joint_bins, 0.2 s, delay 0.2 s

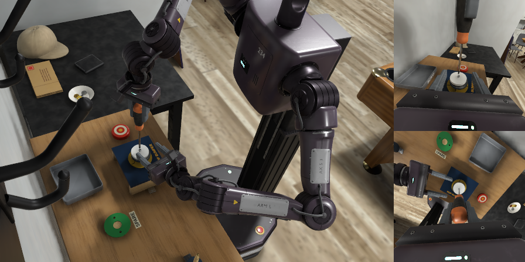R joints 139 -6 -134 84 -45 54 -41, 505 33 285, 0 -1 -100, 69 -72 0, 29. L joints 11 47 -19 108 -49 17 -142, 488 83 163, 30 -92 -26, -95 -31 0, 60. Torso joints 790. Base. Camera 681 708 1047, -32 -57 -76, -93 36 12

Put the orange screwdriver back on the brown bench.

121 133 136 126 114 122 164 1 123 116 133 121 132 148 119 130 129 128 128 128
